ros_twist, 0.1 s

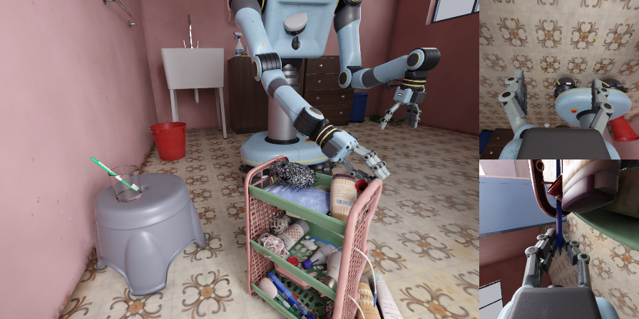R 755 -76 368, 79 40 -47, -39 -26 -88, 11. L 481 241 411, -18 0 -98, 0 -100 0, 104. Camera 1143 -490 599, -92 19 -35, 21 98 -3

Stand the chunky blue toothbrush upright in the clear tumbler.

right_twist: {linear: {x: 0.003, y: 0.019, z: 0.033}, angular: {x: -0.03, y: 0.03, z: -0.10}}
right_gripper: {position: 0.000}
left_twist: {linear: {x: 0.000, y: 0.001, z: 0.000}, angular: {x: 0.00, y: 0.00, z: 0.00}}
left_gripper: {position: 0.104}
